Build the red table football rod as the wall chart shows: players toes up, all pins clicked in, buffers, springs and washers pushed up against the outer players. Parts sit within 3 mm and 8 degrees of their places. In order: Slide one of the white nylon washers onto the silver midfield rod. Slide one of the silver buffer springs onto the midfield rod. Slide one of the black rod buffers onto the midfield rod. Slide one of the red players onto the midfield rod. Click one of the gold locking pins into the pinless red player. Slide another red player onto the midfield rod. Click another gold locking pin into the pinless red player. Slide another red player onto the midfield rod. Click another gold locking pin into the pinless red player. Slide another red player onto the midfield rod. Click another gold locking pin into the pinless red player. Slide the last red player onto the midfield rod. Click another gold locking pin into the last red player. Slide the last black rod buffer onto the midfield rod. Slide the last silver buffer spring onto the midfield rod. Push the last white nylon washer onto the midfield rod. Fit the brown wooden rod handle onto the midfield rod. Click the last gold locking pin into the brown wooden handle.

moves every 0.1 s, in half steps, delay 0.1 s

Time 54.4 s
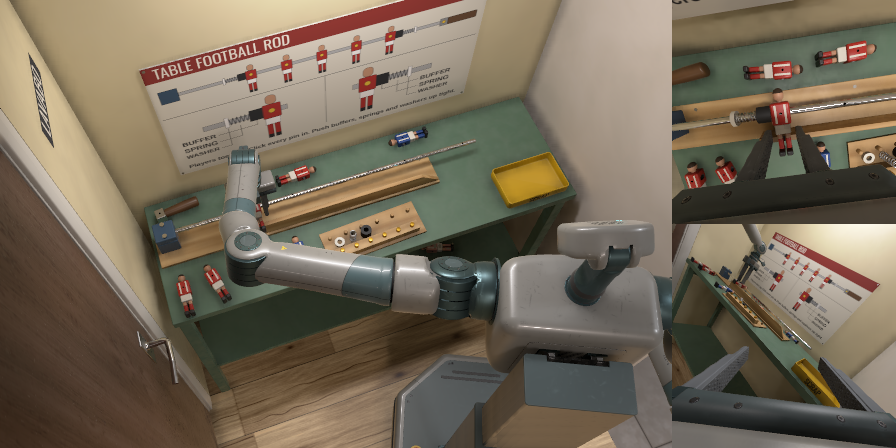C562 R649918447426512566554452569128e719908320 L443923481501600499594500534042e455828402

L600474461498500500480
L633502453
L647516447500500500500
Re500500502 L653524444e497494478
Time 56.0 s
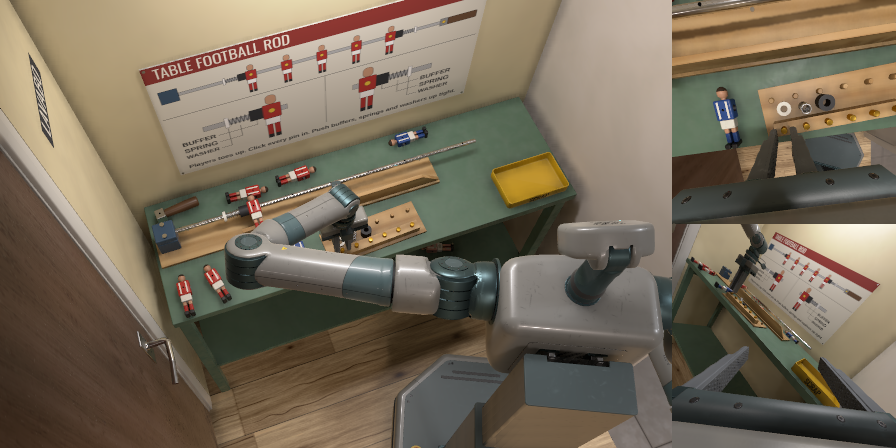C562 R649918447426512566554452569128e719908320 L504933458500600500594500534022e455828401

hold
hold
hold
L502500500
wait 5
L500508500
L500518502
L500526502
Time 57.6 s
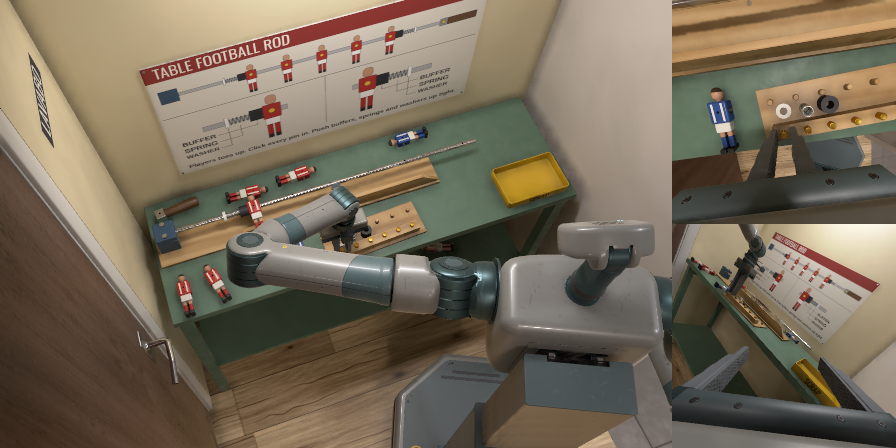C562 R649918447426512566554452569128e719908320 L504937459500600500594500534011e455830403

hold
hold
L500498498
L500480498
L496458500
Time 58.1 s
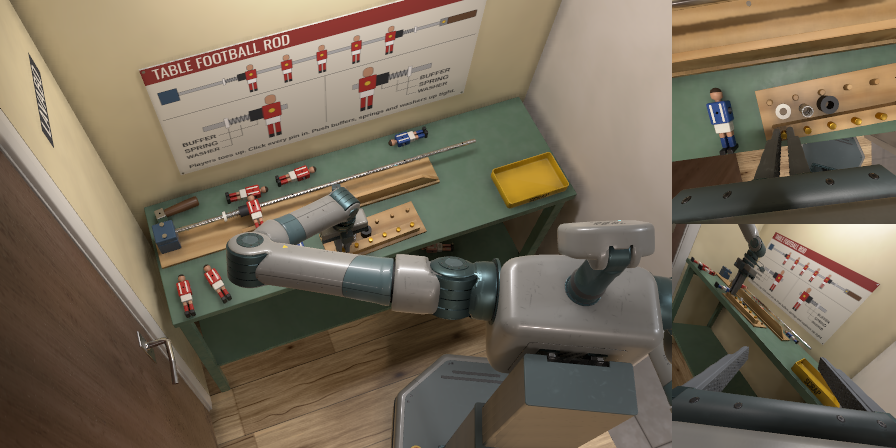C562 R649918447426512566554452569128e719908320 L504937459500600500594500534012e455830402

L477442511
L451436522
L416442538
L387448552
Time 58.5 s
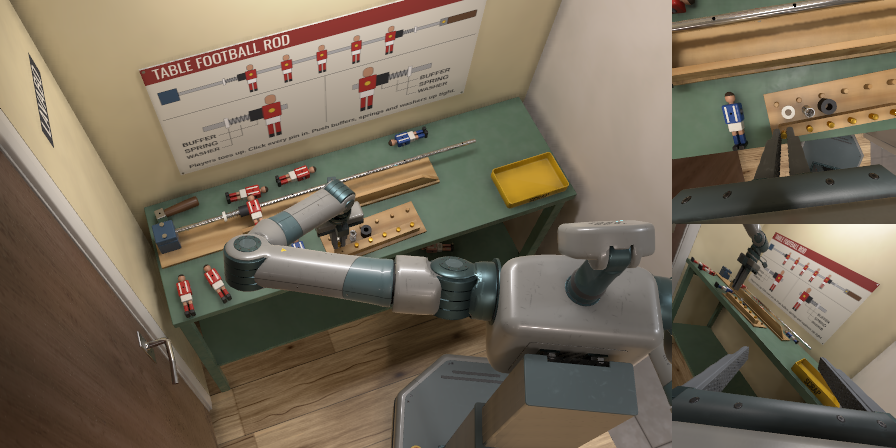C562 R649918447426512566554452569128e719908320 L500928461500600500594500534012e455827399

L367456561
L357460565500500502500
L354462567
L354462567
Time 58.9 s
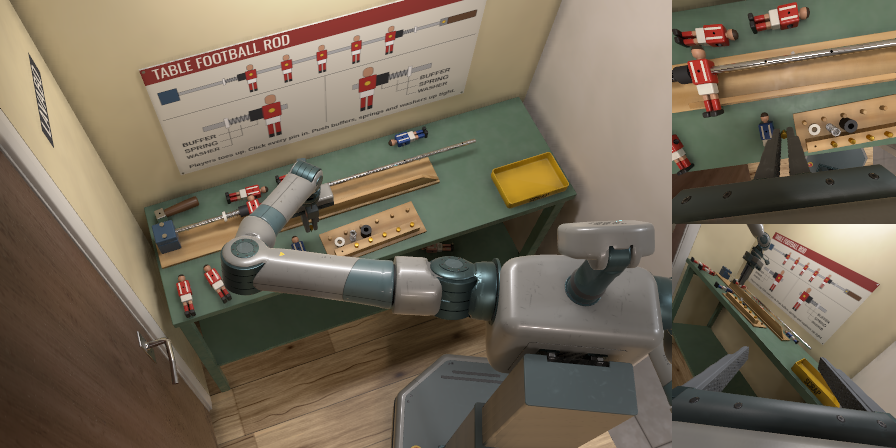C562 R649918447426512566554452569128e719908320 L479921471501600500594499534012e454823396

L354462567
L355466565
L363472563
L375482558
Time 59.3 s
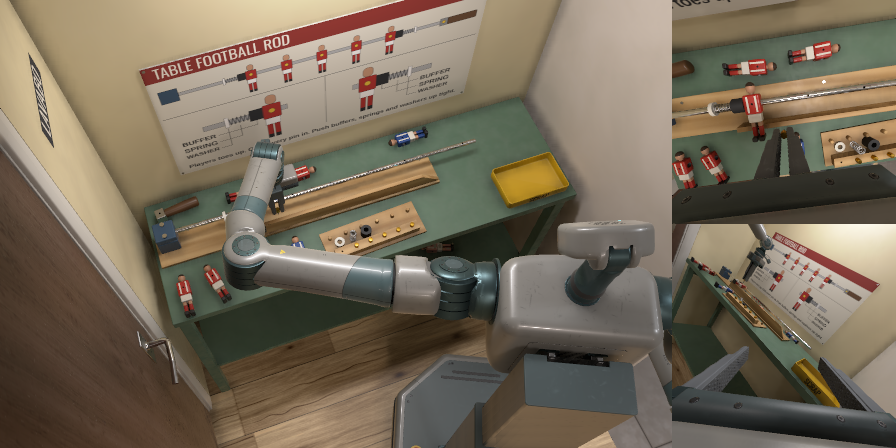C562 R649918447426512566554452569128e719908320 L456915482501600500594499534012e455825399

L406502541
L439522527
L469526512
hold
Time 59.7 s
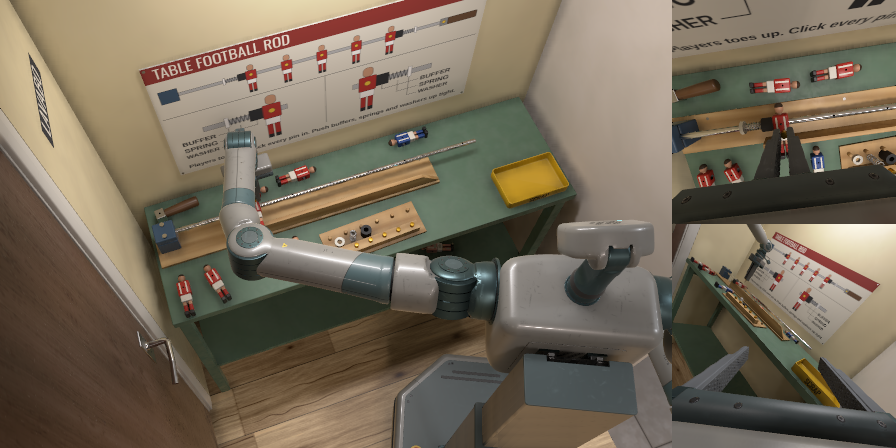C562 R649918447426512566554452569128e719908320 L441916488501600500594499534012e456829407

hold
hold
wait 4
L500508500
L500516502
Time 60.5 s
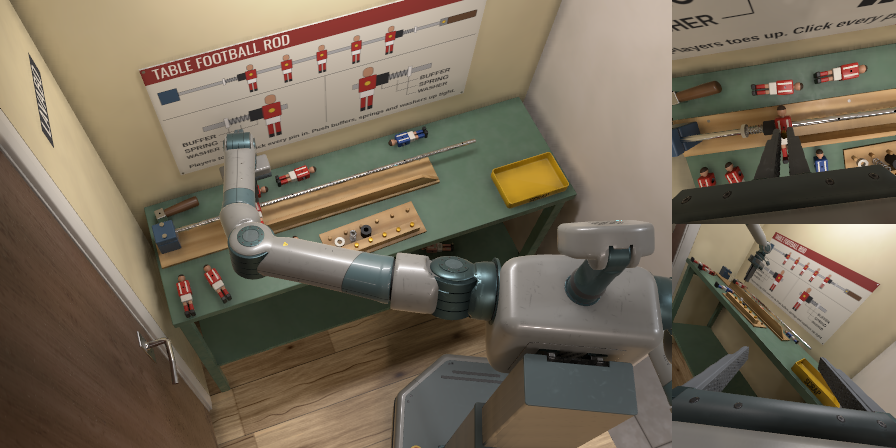C562 R649918447426512566554452569128e719908320 L440917489500600500594500534012e456830408

L500524502
L500526500
L502526500
L502526498
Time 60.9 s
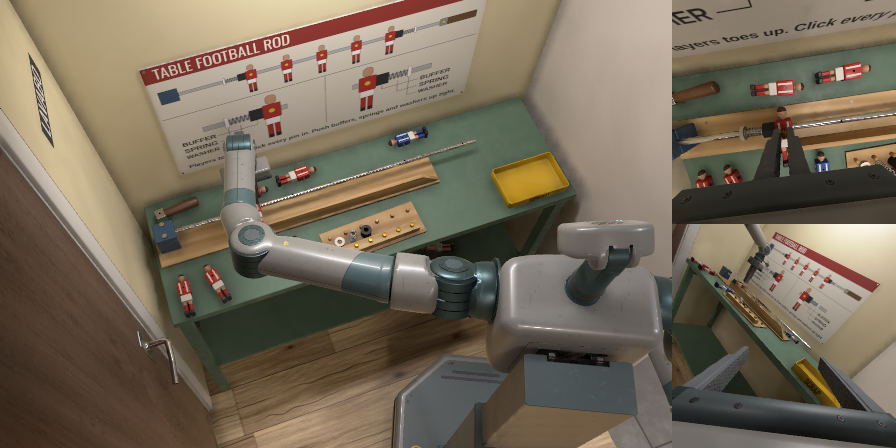C562 R649918447426512566554452569128e719908320 L440921489500600500594500534012e457832409

L502528498e502504506
L502530498e502502510
L502522498
hold
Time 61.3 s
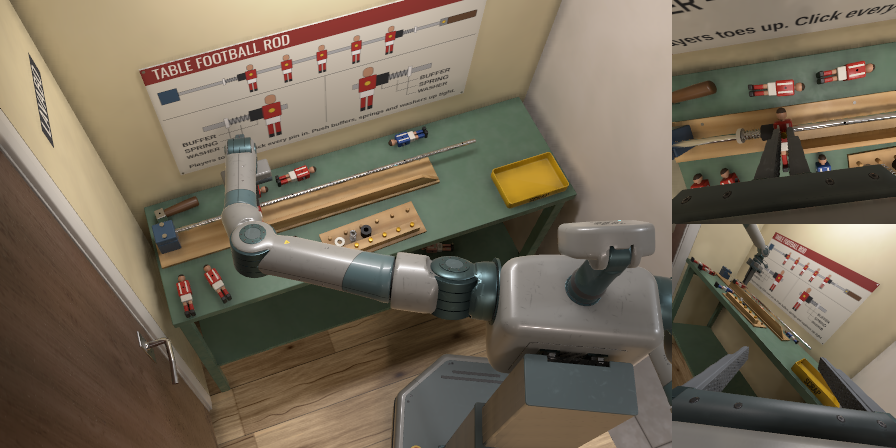C562 R649918447426512566554452569128e719908320 L440923489500600500594500534012e457832410

hold
hold
hold
L500506498
L500502498498500500510
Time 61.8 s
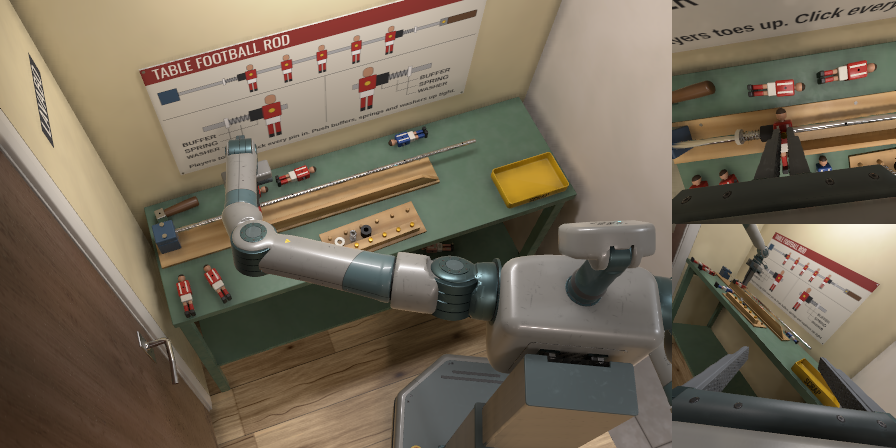C562 R650918447426512566554452569128e719908320 L440925489500600500594500534012e457832410

L500500498
hold
hold
L502492496
